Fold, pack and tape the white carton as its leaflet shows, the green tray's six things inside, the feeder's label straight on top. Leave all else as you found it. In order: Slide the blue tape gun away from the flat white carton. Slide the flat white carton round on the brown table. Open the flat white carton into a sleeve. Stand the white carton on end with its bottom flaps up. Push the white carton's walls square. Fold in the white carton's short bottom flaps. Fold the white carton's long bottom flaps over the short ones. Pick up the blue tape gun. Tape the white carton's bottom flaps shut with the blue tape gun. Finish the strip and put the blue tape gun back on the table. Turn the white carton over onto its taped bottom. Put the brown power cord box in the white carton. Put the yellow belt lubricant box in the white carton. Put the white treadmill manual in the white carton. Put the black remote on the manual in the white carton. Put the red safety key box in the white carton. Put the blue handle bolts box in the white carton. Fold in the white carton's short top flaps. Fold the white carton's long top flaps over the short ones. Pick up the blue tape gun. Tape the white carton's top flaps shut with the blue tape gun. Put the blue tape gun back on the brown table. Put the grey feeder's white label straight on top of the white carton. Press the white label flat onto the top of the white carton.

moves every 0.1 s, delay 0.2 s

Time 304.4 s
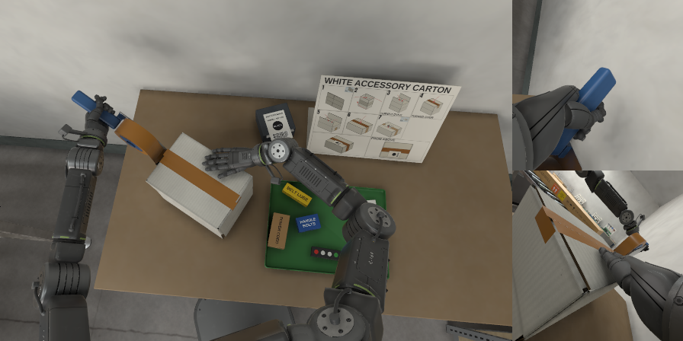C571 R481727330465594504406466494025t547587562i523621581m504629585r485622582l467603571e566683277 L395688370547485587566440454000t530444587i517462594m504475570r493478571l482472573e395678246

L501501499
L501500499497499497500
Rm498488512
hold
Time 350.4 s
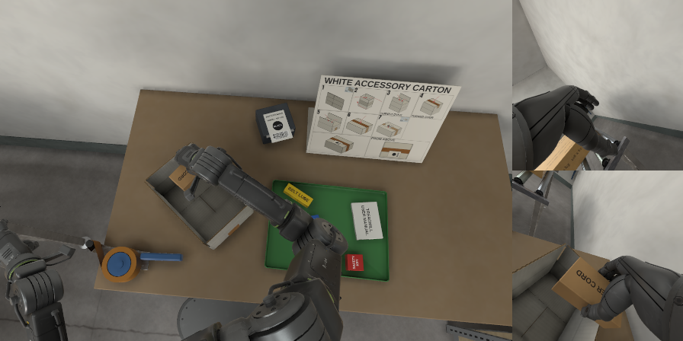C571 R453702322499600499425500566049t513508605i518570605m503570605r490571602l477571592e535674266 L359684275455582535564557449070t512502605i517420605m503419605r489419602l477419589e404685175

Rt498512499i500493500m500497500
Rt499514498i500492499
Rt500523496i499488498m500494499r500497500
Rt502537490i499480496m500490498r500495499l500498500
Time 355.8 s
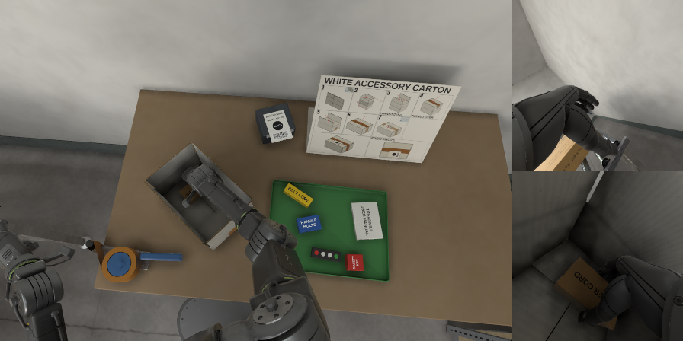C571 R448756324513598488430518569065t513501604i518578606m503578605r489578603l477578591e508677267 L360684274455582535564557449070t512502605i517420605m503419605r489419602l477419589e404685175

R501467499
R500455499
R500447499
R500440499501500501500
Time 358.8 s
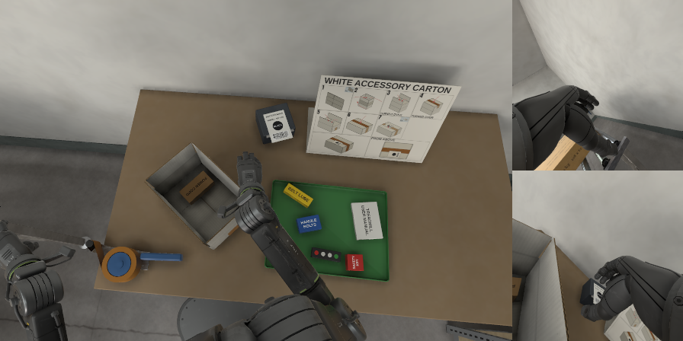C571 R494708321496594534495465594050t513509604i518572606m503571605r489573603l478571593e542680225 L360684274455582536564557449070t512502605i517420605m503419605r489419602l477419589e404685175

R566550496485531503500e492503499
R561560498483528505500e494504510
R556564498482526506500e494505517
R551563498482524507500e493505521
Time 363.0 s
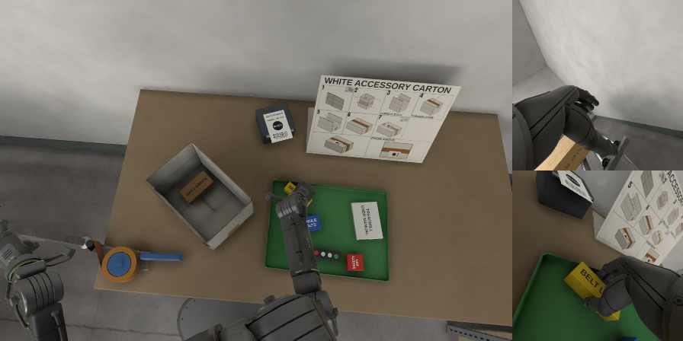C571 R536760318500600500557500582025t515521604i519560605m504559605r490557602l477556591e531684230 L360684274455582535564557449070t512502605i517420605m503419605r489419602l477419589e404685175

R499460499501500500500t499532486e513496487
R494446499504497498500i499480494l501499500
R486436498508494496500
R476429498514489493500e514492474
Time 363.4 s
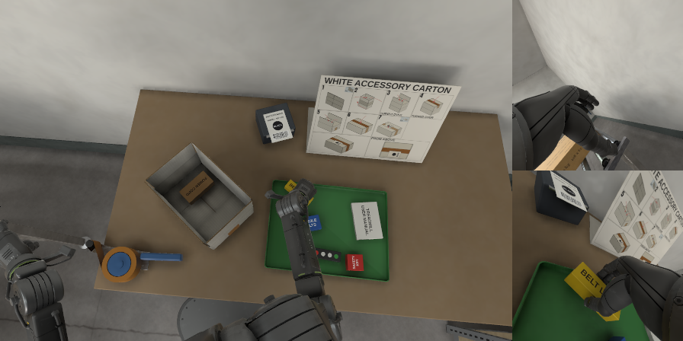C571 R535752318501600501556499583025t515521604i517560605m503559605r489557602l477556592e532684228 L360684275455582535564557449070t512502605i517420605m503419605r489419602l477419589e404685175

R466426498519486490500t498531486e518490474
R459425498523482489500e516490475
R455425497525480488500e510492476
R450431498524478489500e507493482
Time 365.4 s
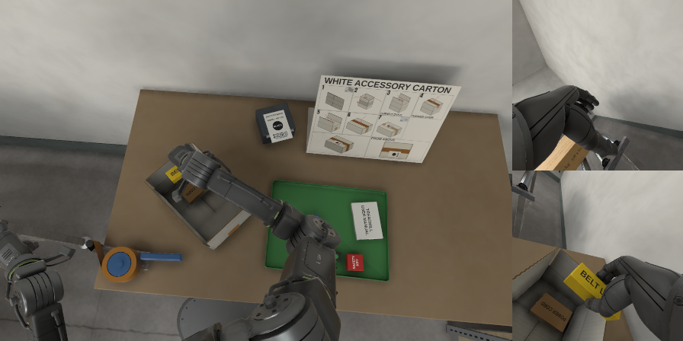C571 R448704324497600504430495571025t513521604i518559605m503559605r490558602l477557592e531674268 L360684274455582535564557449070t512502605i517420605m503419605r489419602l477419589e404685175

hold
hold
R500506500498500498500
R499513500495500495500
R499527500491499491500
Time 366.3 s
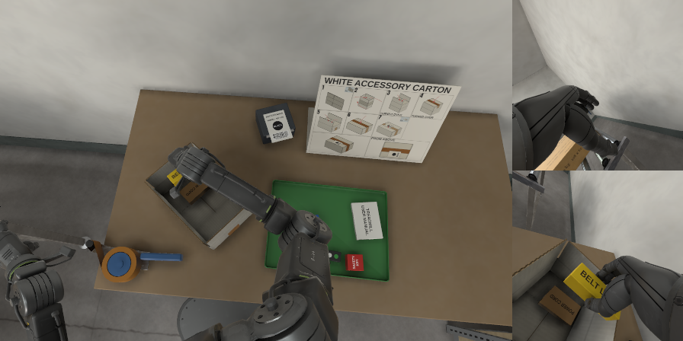C571 R448713324506600494429508569025t513521604i518559605m503559605r490558602l477557592e527673271 L360684274455582535564557449070t512502605i517420605m503419605r489419602l477419589e404685175

R500563499
R501559498
R501552498
R501542499
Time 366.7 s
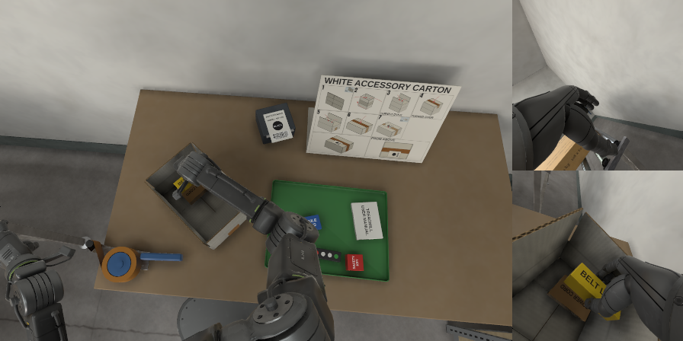C571 R448733324513598487429518569025t513521604i518559605m503559605r490558602l477557592e520675271 L360684274455582535564557449070t512502605i517420605m503419605r489419602l477419589e404685175

R501532499
R500521499
R500514499
hold
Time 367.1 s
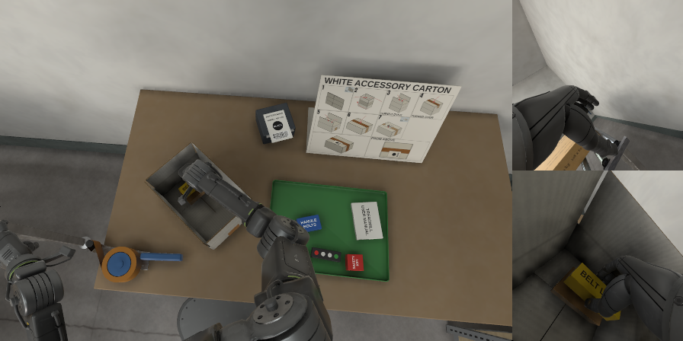C571 R448746324513598487429518568025t513521604i518559605m503559605r490558602l477557592e515676269 L360684274455582535564557449070t512502605i517420605m503419605r489419602l477419589e404685175

hold
hold
hold
Rt499527490i499486496m500493498r500496499
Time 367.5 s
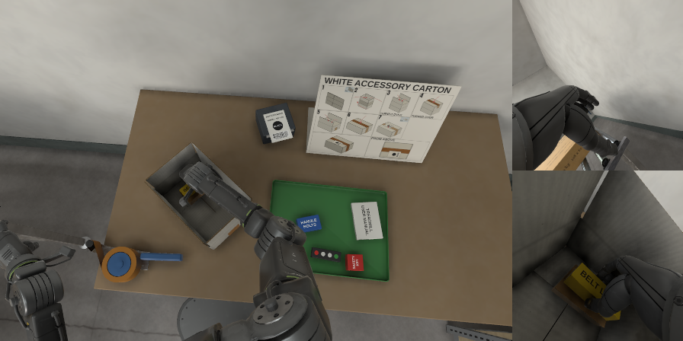C571 R448749324513598488429517569025t513521604i518559605m503559605r490558602l477557592e513677269 L360684274455582535564557449070t512502605i517420605m503419605r489419602l477419589e404685175

Rt499510498i500495499m500498499r500499500l500499500
Rt500499500i500501500m500501500r500501500l500501500
Rt500499500l500502500
Rt500499499i500502500m500502500r500502500l500503500
Rt500499499i500502500m500503500r500503500l500503500
Rt500494499i500506500m500506500r500506500l500507500
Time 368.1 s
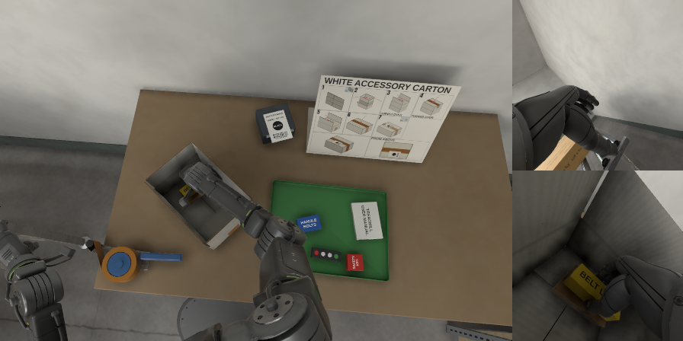C571 R448749324513598488429517569030t513518605i518560605m503560605r490559602l477558592e513677269 L360684274455582535564557449070t512502605i517420605m503419605r489419602l477419589e404685175

Rt500493500i500507500m500507500r500507500l500509500
Rt500495501i500505500m500504501
Rt500499501i500501500m500501500r500502500
hold
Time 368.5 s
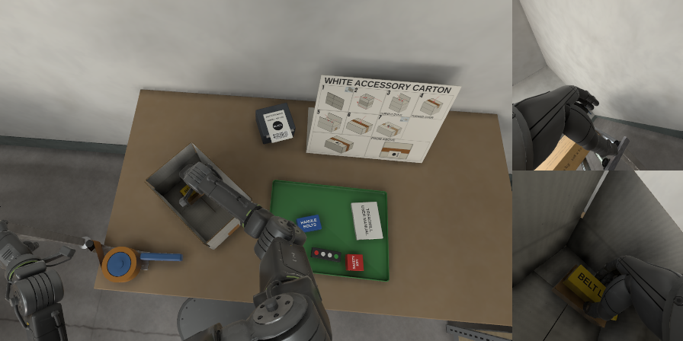C571 R448749324513598488429517569039t513513604i518565605m503565605r490564603l478565592e513677269 L360684274455582535564557449070t512502605i517420605m503419605r489419602l477419589e404685175

Rm500499500l499500500
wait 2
R501495499
R501489499
R501477499
R500466499
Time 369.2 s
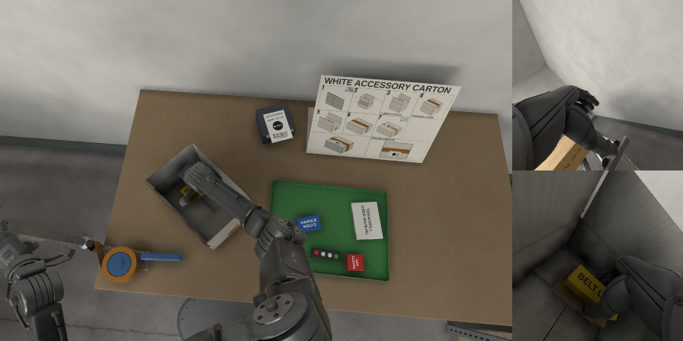C571 R448749324513598488429517569041t513512605i518567605m503566605r490566603l477568592e514677269 L360684274455582535564557449070t512502605i517420605m503419605r489419602l477419589e404685175

R500454500
R500445499
R501438499502500502500
R501435498504500504500
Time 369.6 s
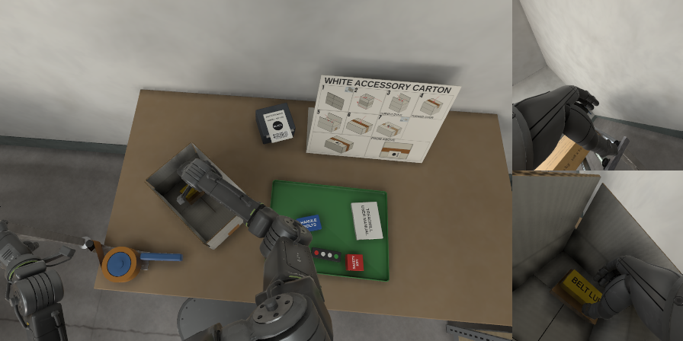C571 R448740324512599488429517569041t513512605i518567605m503566605r490566603l477568592e517676269 L360684274455582535564557449070t512502605i517420605m503419605r489419602l477419589e404685175

R502435498507500508500
R502438497509500510500
R502449497510500510500
R502461498508500509500
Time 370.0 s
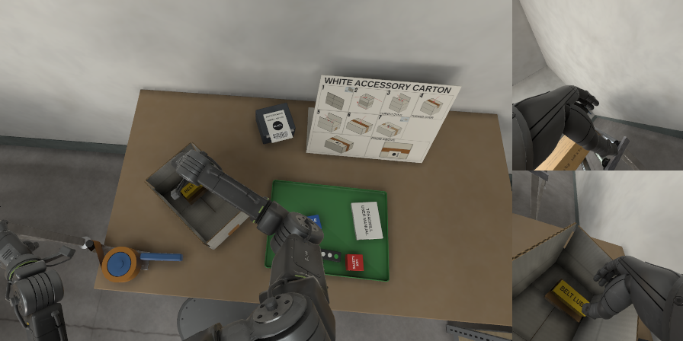C571 R448720324509599492429512569041t513512605i518567605m503566605r490566603l477568592e524674270 L360684274455582535564557449070t512502605i517420605m503419605r489419602l477419589e404685175

R501477498505500506500
hold
R500495499
hold
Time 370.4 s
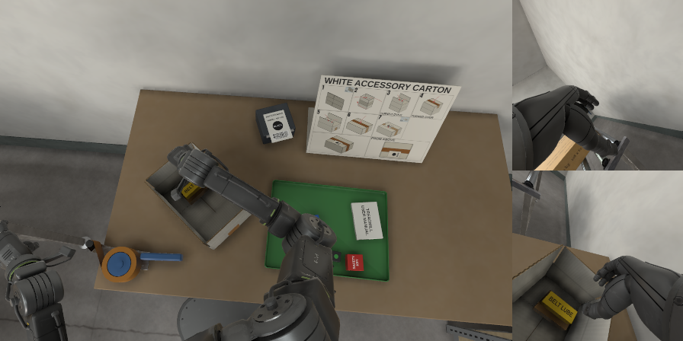C571 R448707324499600501429498570041t513512605i518567605m503566605r490566603l477568592e529674269 L360684274455582536564557449070t512502605i517420605m503419605r489419602l477419589e404685175

hold
hold
B500499497
B499496488
B498492475
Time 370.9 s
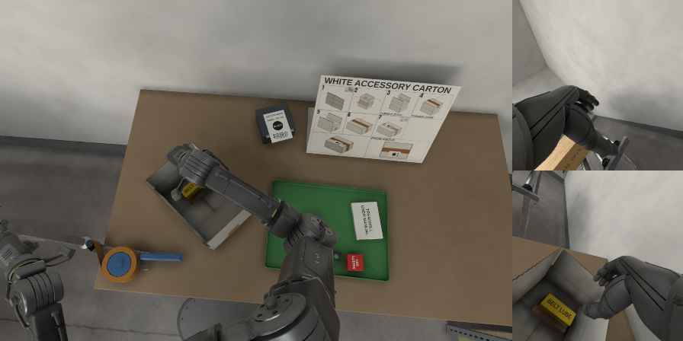C571 R448706324498600502429497570041t513512605i518567605m503566605r490566603l477568592e530674269 L360684274455582535564557449070t512502605i517420605m503419605r489419602l477419589e404685175

B497488461
B495484450
B494480440
B494478433
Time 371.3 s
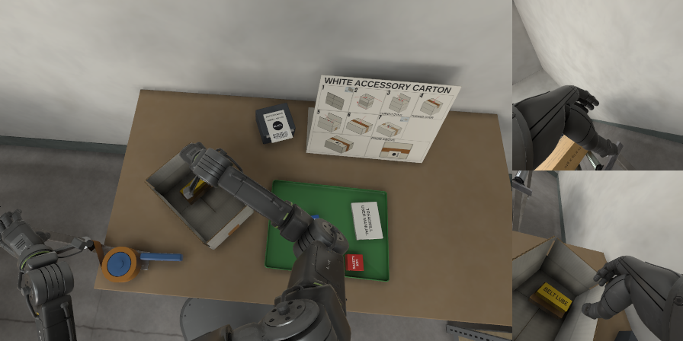C571 R459705325498600502434497575041t513512605i518567605m503566605r490566603l477568592e538674266 L368685282458582539561557445070t512502605i517420605m503419605r489419602l477419589e406685180

B493477427
B493476425
B493476425
B493477428
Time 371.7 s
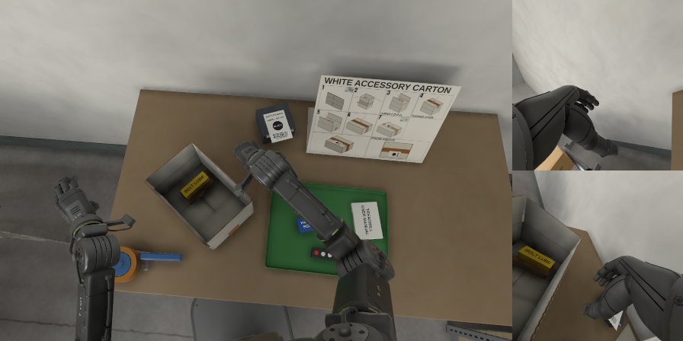C571 R496706327498600502449497586041t513512605i518567605m503566605r490566603l477568592e561674252 L398684303466582546549557434070t512502605i517420605m503419605r489419602l477419589e414685195

B493479433
B494481440
B496484450
B497488462
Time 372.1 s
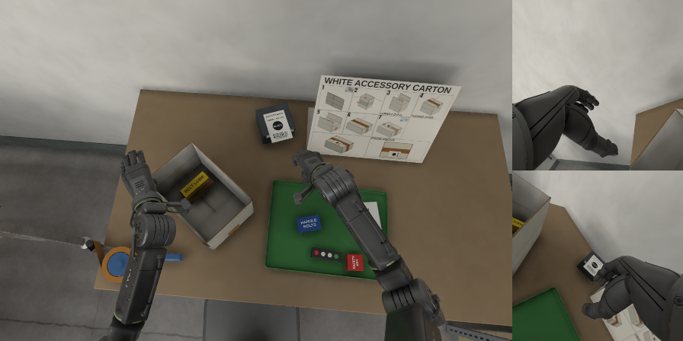C571 R535706320499600503469497595041t513512605i518567605m503566605r490566603l477568592e582674233 L434684317476582552533557425070t512502605i517420605m503419605r489419602l477419589e427685208

B498492475
B499496488
B501498492
B502495484
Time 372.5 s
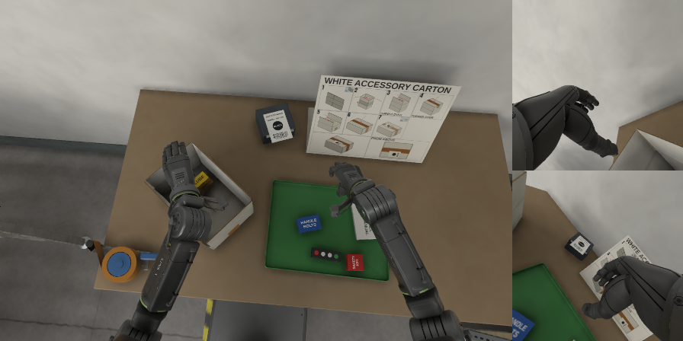C571 R556706312499600503481497598041t513512605i518567605m503566605r490566603l477568592e592674221 L456684322483582555524557422070t512502605i517420605m503419605r489419602l477419589e435685215

B503491471
B505486458
B506482447
B507479437
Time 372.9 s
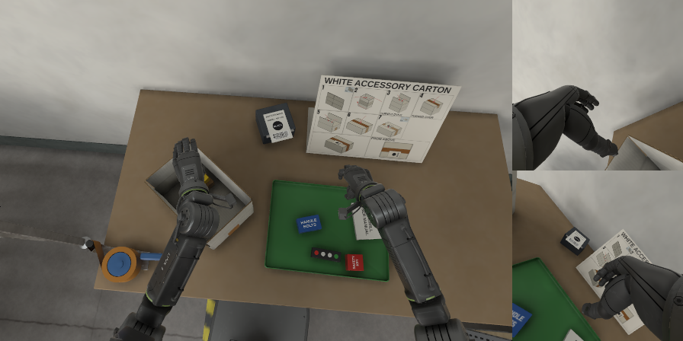C571 R566705309500600503488497599041t513512605i518567605m503566605r490566603l477568592e598674213 L466685325487582556519557420070t512502605i517420605m503419605r489419602l477419589e441685221

B507477431
B508476427
B508476425
B507476426
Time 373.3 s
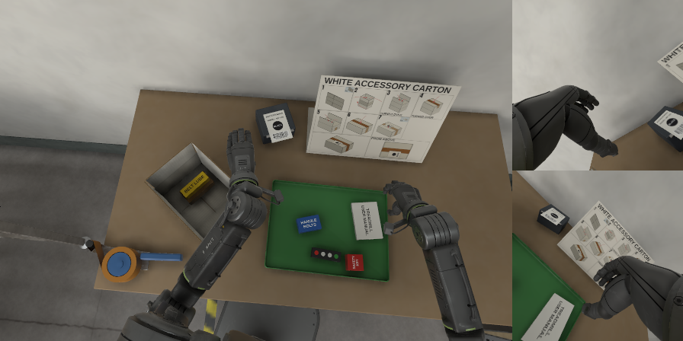C571 R594706297500600503504497600041t513512605i518567605m503566605r490566603l477568592e608674200 L499684330496582557505557418070t512502605i517420605m503419605r489419602l477419589e454685230

B507477430
B507479436
B506482445
B505485455
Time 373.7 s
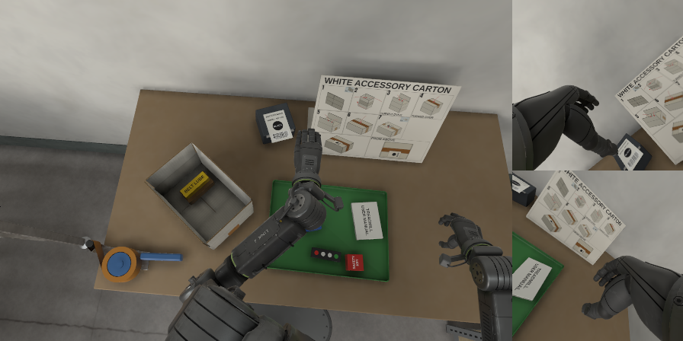C571 R626706275500600503526497597041t513512605i518567605m503566605r490566603l477568592e619674177 L540684328509582557487557419070t512502605i517420605m503419605r489419602l477419589e475685241

B504489468
B502494481
hold
hold
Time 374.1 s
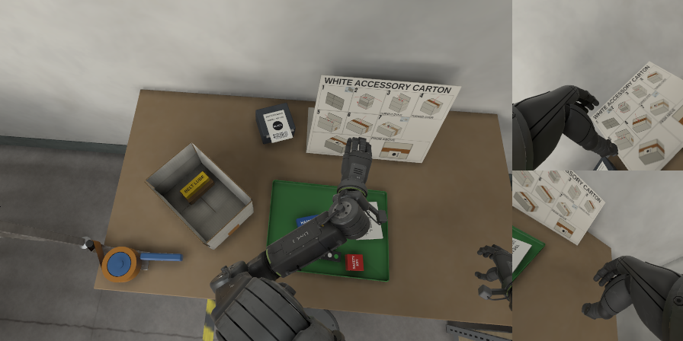C571 R644706258501600503539497592041t513512605i518567605m503566605r490566603l477568592e623674162 L566684322516582555476557422070t512502605i517420605m503419605r489419602l477419589e489685245

hold
hold
hold
hold
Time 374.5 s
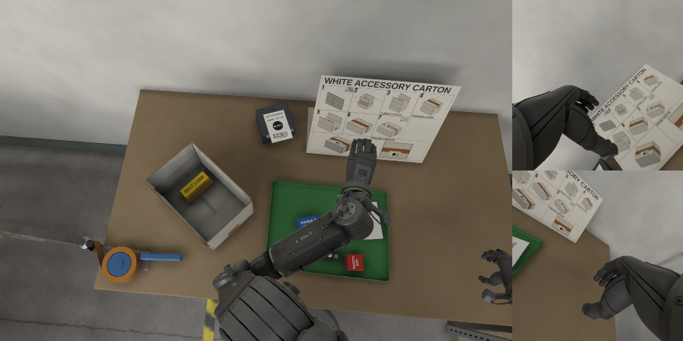C571 R644705256501600503540497592041t513512605i518567605m503566605r490566603l477568592e623674160 L567684322517582555475557422070t512502605i517420605m503419605r489419602l477419589e490685245

hold
hold
R498500500 L501506497499504501500t500501500i500498500m500499500r500498500l500499499
R498501501 L505514494497508504500t500507499i500493500m500493500r500492500l499495497
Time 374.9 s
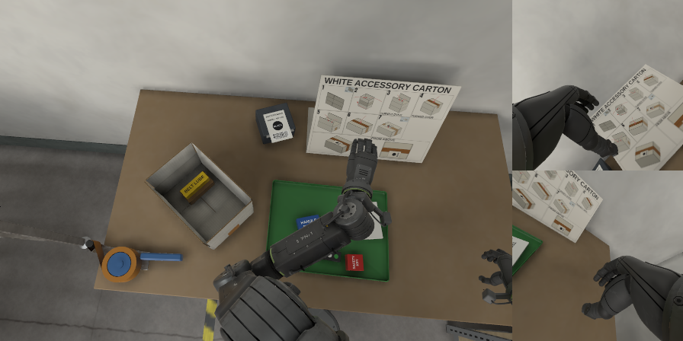C571 R645706256501600503540497592041t513512605i518567605m503566605r490566603l477568592e623674161 L568684322517582555475557422070t512502605i517420605m503419605r489419602l477419589e490685245

R498501502 L512527489495516507500t501508498i500492499m500491500l499493496
R499501503 L517539484492523510500t501507499i500494499r500493500l499494497
R498501503500499500500 L523553479489531513500l499495497
R498502503 L528564475487537516500
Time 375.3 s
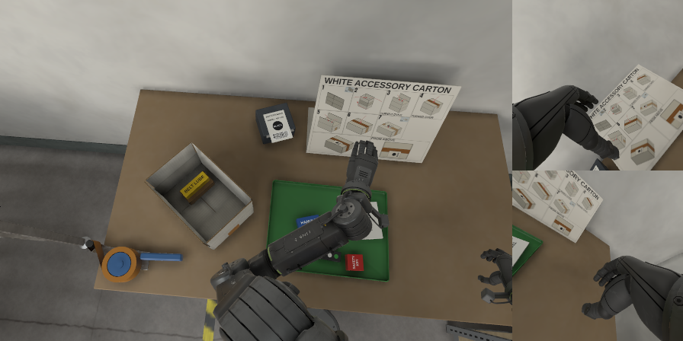C571 R645706257501600503540497592041t513512605i518567605m503566605r490566603l477568592e622674161 L569688320518584551467554423081t512507604i517413605m503414605r489413603l477417588e488685247

R498502503 L530570473486541517500
R498503503 L531573472485543518500
R498503503500499499500 L531574471484543518500
R498503503 L530573472484542518500
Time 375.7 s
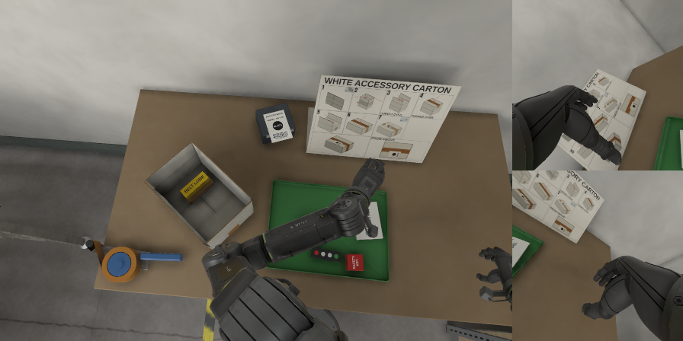C571 R644707258501600503539497592041t513512605i518567605m503566605r490566603l477568592e622674162 L578707312519592534434538435081t513511603i517412605m503410605r489410603l477415587e483681258

R498502503 L527567475486539517500
R498502502 L523558479488534515500
R498502502 L518544485491527511500
R498501501501500500500 L513531490493520508500
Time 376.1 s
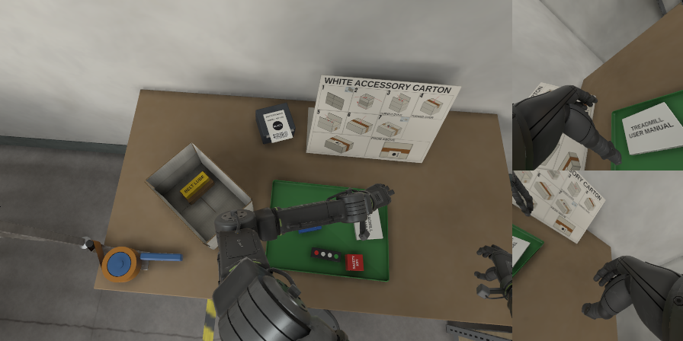C571 R644708259502600503539497592041t513512605i518567605m503566605r490566603l477568592e622674163 L589731302510599511406513469081t513511603i517412604m503410605r489410603l477415587e491675275

L508517494
R499500500
L501502498499502501500
hold
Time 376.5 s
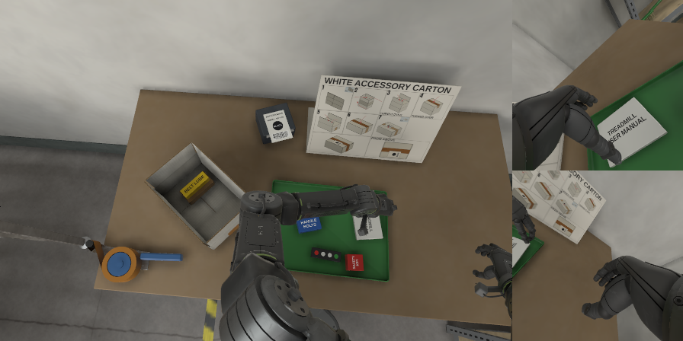C571 R644708260502600503539496592041t513512605i518567605m503566605r490566603l477568592e622675163 L593743298501600501400501493081t513511603i517412604m503410605r489410603l477415587e502671283

hold
hold
hold
hold
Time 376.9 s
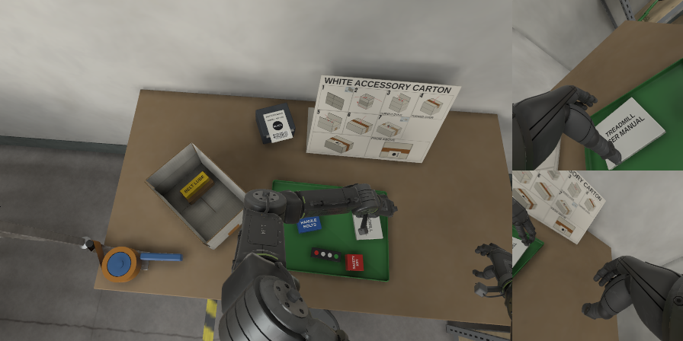C571 R644708260502600503539496592041t513512605i518567605m503566605r490566603l477568592e622675163 L594744297500600500400500495081t513511603i517412604m503410605r489410603l477415587e504670284

L500499499
L501499498
hold
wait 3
Li500498499
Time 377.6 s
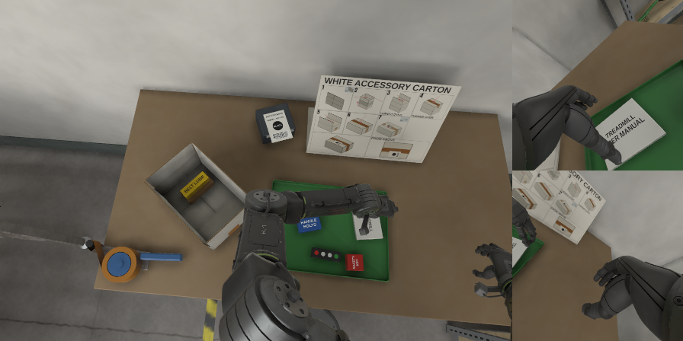C571 R644708260502600503539496592041t513512605i518567605m503566605r490566603l477568592e622675163 L594744297500600500400500495081t513511603i517412604m503410605r489410603l477415587e504670283

Lt500505497i500492496m500496498r500499499l500497498
Lt499513493i500485492m500489494r500493496l500495497
Lt498517489i500480487m500486491r500485491l498487491
Lt500516489m500486490r501483489l498485488
Li500489490m500488491r501489491l498485486
Lt501505495i500495495r500493494l499491491
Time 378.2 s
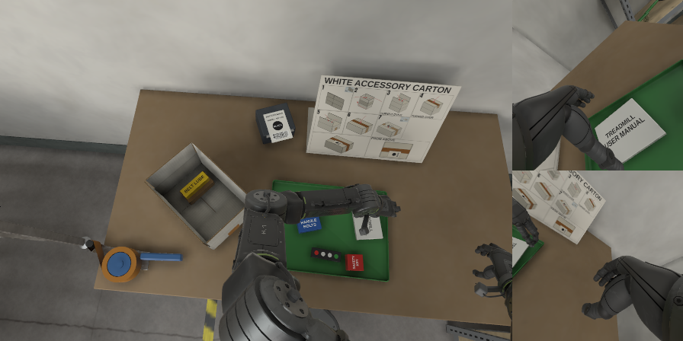C571 R644708260502600503539496592041t513512605i518567605m503566605r490566603l477568592e622675163 L594744297500600500400500495081t512524596i517397597m503399599r489400597l476407582e504670283

Lr500496496
Ll499497496
L499500499t500495505i500506505m500506505r500505504l502504505
L498503499t500490508m500511508r500505504l501504504
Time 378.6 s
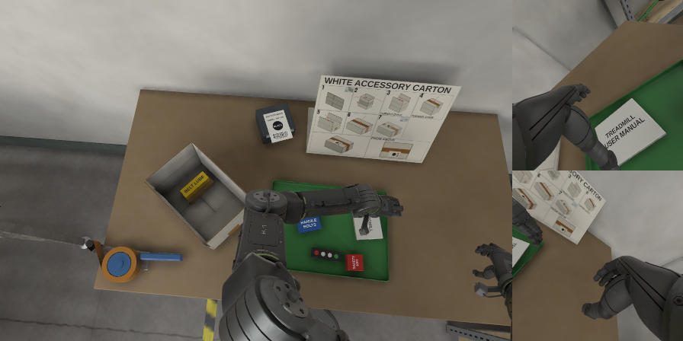C571 R644708260502600503539496592041t513512605i518567605m503566605r490566603l477568592e622675163 L594744297500600500400500495081t513531589i517390590m503390591r490390589l474396572e504670283

L497507498500500499500t500490508i500506505m500506504r500505504
L496512498t500495504i500507505m500506504r500505504l501504504
L495517497500501498500t500501499r500505504
L495520497
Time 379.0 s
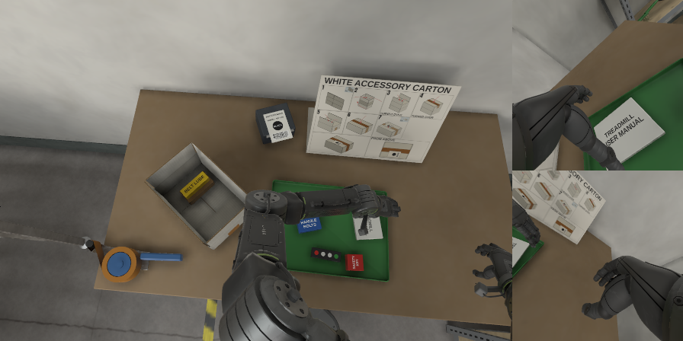C571 R644708260502600503539496592041t513512605i518567605m503566605r490566603l477568592e622675163 L594745297500600500400500495081t513523597i517396595m503398597r490395593l476401577e504671283

L495522497500500497500t500499500
L495523497t500498501
L496524498501500498500t500494503i500504502m500502501
L497524498t500499500i501500500m501500500
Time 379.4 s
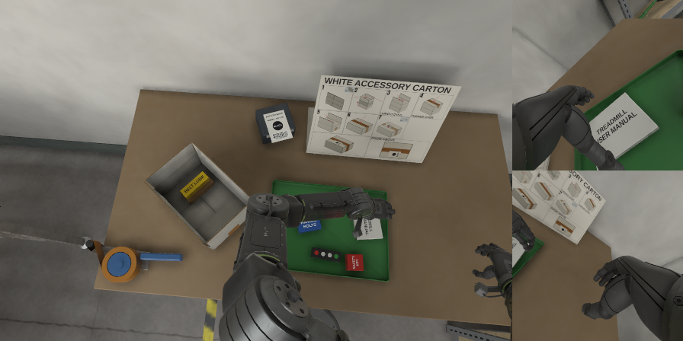C571 R644708260502600503539496592041t513512605i518567605m503566605r490566603l477568592e622675163 L593752296503600500400503495081t513523596i517401598m503400599r490399596l476403579e505672282

L498522499t500500501m500499500
L498517499i500498499m500499500
L499512500
hold
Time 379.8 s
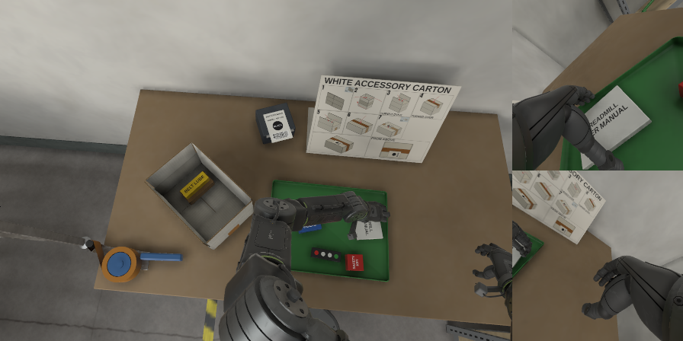C571 R644708260502600503539496592041t513512605i518567605m503566605r490566603l477568592e622675163 L592759296504600500400504495081t513521598i518401599m504400600r490400596l477403579e508673279

hold
hold
L499499499
hold
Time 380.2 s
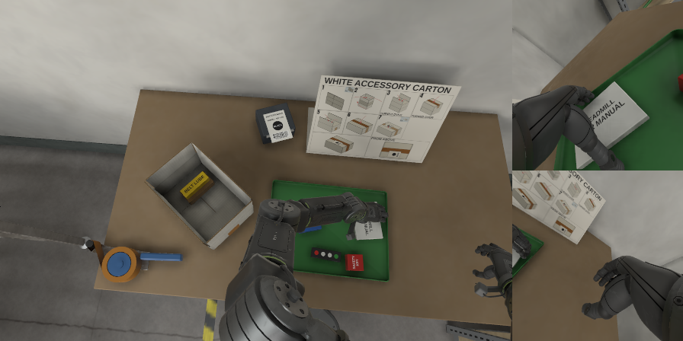C571 R644708260502600503539496592041t513512605i518567605m503566605r490566603l477568592e622675163 L592762296504600501400504495081t513521598i517401598m503400600r490400596l477403579e511673279

hold
Lt500494503i500507504m500506504r500507504l500505504
Lt500488505i500512506m500512505r500512506l500510507
Li500513506m500513505r500513505l500510507
Lt500492503i501500500m500512502r500512503l500507505
Li500496498m500503501r500504501l500504502
Lt500495501i500501501m500502501l500501501
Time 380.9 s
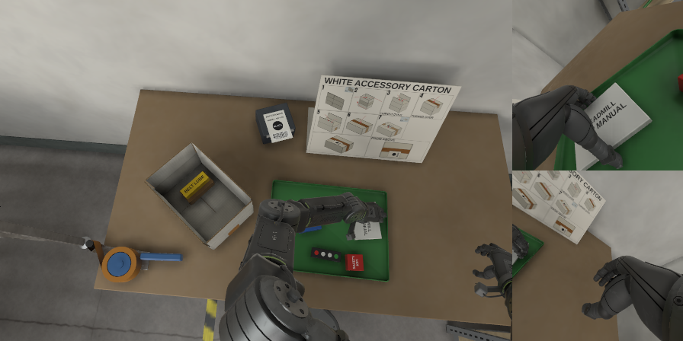C571 R644708260502600503539496592041t513512605i518567605m503566605r490566603l477568592e622675163 L592762296504600501400504495081t513512602i517410603m503410604r490410601l477413586e511673279

Lt500476503i499513504m500507501r500503501
Lt501459500i499524505m500513501r500506501
Lt501454497i499524503m500516500r500507501
Lt500455498i500526503m501522499r501508501
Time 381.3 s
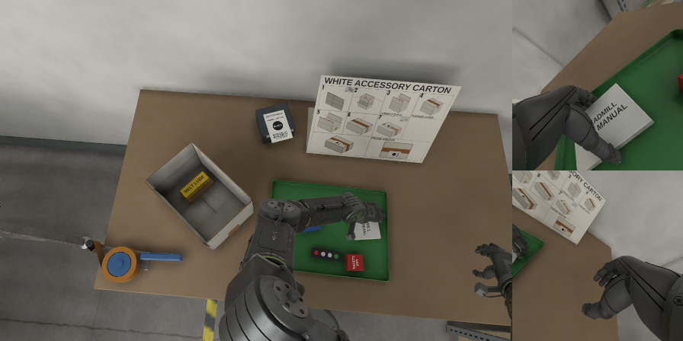C571 R644708260502600503539496592041t513512605i518567605m503566605r490566603l477568592e622675163 L592762296504600501400504495081t514509603i517411604m503412605r490412602l477416588e511673279

Lt500451498i500528504l500503502
hold
Lt499456500i500523503m500518499
Lt499458501i500522504
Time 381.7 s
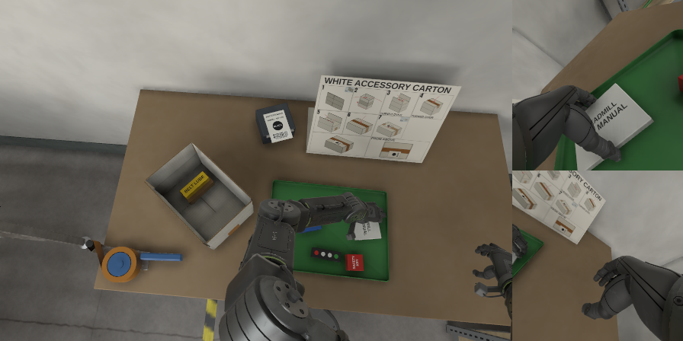C571 R644708260502600503539496592041t513512605i518567605m503566605r490566603l477568592e622675163 L592761296504600500400504495081t514508604i517413605m503413605r490413602l477419589e511673279

Lt499453499i500524503m500518499
L499497499t500449498i500525503m501519499
L498490499t500448498i500526503
L498477499500500499500t500448497r500508501
L497462499m500520499
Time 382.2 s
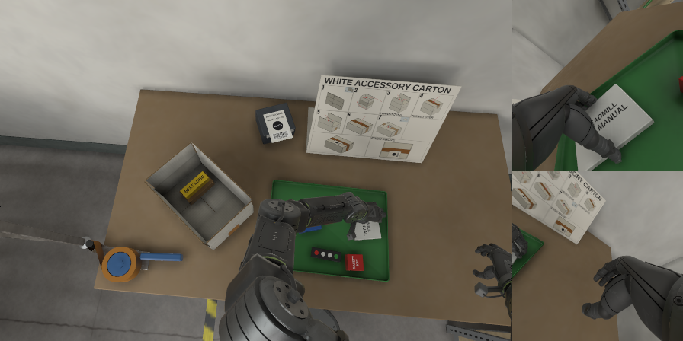C571 R644709260502600503539496592041t513512605i518567605m503566605r490566603l477568592e622675163 L592761296503600500400503495081t514509604i517413605m503414605r490414602l477421590e511673279

L493448499500499498500i499526503
L484439500500498496500
L473435501501497493500
L461434502501495490500
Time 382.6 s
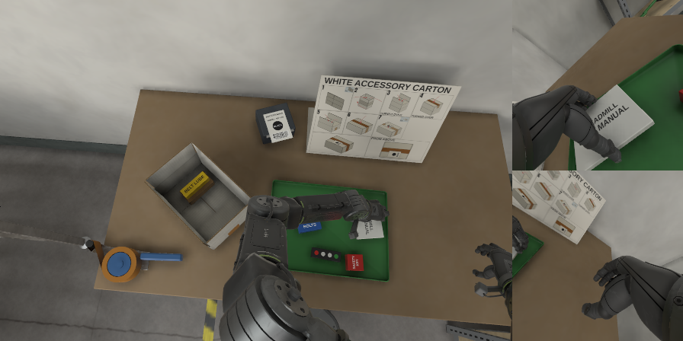C571 R644708260502600503539496592041t513512605i518567605m503566605r490566603l477568592e622675163 L591752296504600500400504495081t514509604i518413605m503414605r489414602l477421590e503672281

L453434502501494487500
L448434502500494486500t499448497m501520499
L445435502501494486500
L443438502501493487500
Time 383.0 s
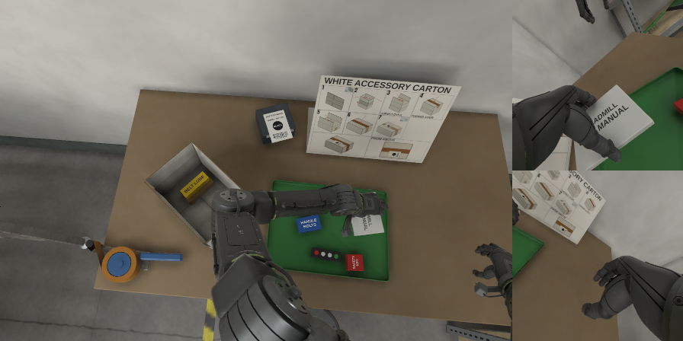C571 R644709260502600503539496592041t513512605i518567605m503566605r490566603l477568592e622675163 L581732297513599502401513490081t514509604i517413605m503414605r489414602l477421590e483667283

L440446502500493489500
L435456502500492492500
L431469502499492496500
L427480502499491500500
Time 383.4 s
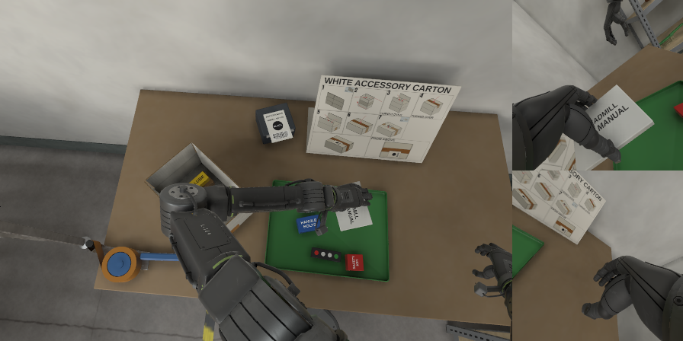C571 R643708260502600503539496592041t513512605i518567605m503566605r490566603l477568592e622675163 L564712299527596505406528482081t513509604i517413605m503414605r489414602l477421590e460654282

L433489502499492502500
L447494501499494502500
L461496501500495502500t498448497i500525503r501509502
L471497501500496502500
